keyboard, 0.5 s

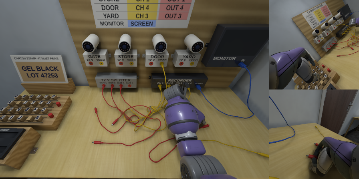R 318 519 336, 36 89 28, 61 0 -79, 1, tips 18 35 106, 19 57 107, 7 44 67, -10 40 60. L -460 292 203, 14 93 35, -35 38 -86, 17, tips 15 -24 124, 16 -69 125, 6 -43 74, -10 -40 66. Base. Head 0 43. Camera 514, 0 68 74, 100 0 0

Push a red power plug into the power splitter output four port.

R> r29 w1 x1 middle 0 1 -4 ring 0 1 -2 L> x1
